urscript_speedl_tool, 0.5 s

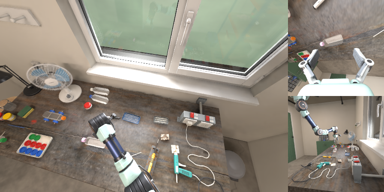R -255 692 169, -26 96 5, 81 25 -52, 96. Base. Camera 906, 0 84 54, 100 0 0

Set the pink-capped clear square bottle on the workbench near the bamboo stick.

speedl(in_tool([-0.056, -0.024, 0.072, 0.19, -0.20, 1.10]), a=5)
rq_move(0)
set_base([0.000, 0.000, 0.000])
